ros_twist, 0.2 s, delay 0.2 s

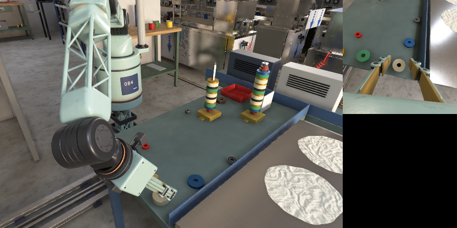R 885 -373 65, -5 57 -82, 100 8 0, 71. Camera 1252 -669 609, -63 58 -52, 67 74 2

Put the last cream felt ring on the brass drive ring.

twist: {linear: {x: -0.001, y: 0.000, z: -0.072}, angular: {x: 0.00, y: 0.00, z: 0.00}}
gripper: {position: 0.071}
